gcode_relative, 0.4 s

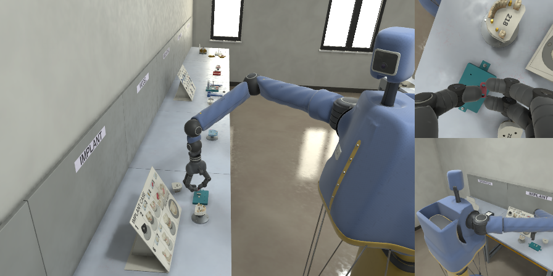R 705 -412 99, -9 2 -100, 92 40 -7, 4, tips 0 -15 159, 15 12 161, -15 12 160. Base. Camera 607 1045 1139, 3 -89 -45, -100 -6 4

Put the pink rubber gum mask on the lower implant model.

G91 G1 X-2.4 Y7.8 Z3.7 A1.2 B-0.8 C16.2 S0.0
